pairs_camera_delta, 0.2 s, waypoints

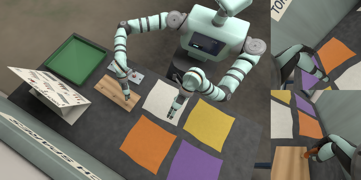R -52 32 980, -2 42 91, 20 89 -41, 16, tips 13 25 104, 18 54 105, 4 55 105. L 191 94 801, -2 42 91, 47 -79 38, 81, tips 13 10 103, 18 -89 104, 3 -89 105. Base. Camera 1028, 2 -42 -91

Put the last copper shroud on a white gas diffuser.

R: position x=+6 y=-26 z=+6 rotation rx=+0.1 ry=+0.0 rz=-0.4 grip=-15 thumb thumb_x=+1 thumb_y=+13 thumb_z=-4 index index_x=-1 index_y=-8 index_z=-2 middle middle_x=+0 middle_y=-4 middle_z=-1 | L: position x=+0 y=+0 z=+0 rotation rx=+0.0 ry=-0.1 rz=+0.0
